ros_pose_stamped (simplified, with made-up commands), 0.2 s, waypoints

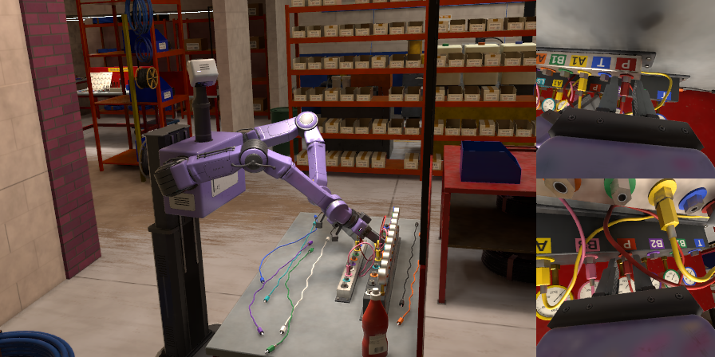R 695 78 89, 64 42 -64, -54 84 1, 27. L 594 167 58, 76 -9 -64, 12 99 1, 27. Base. Camera 1114 -1666 859, -42 86 -29, 91 42 -5
right_pose: {position: {x: 0.6952, y: 0.0780, z: 0.0893}, orientation: {x: -0.252, y: 0.871, z: 0.124, w: 0.404}}
right_gripper: {position: 0.0272}
left_pose: {position: {x: 0.5945, y: 0.1669, z: 0.0585}, orientation: {x: 0.059, y: 0.905, z: -0.021, w: 0.421}}
left_gripper: {position: 0.0272}
base: {forward: 0.0000, left: 0.0000, turn_left: 0.000}

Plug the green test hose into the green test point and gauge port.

right_pose: {position: {x: 0.6925, y: 0.0770, z: 0.0931}, orientation: {x: -0.252, y: 0.872, z: 0.122, w: 0.402}}
left_pose: {position: {x: 0.5914, y: 0.1668, z: 0.0613}, orientation: {x: 0.059, y: 0.905, z: -0.021, w: 0.420}}
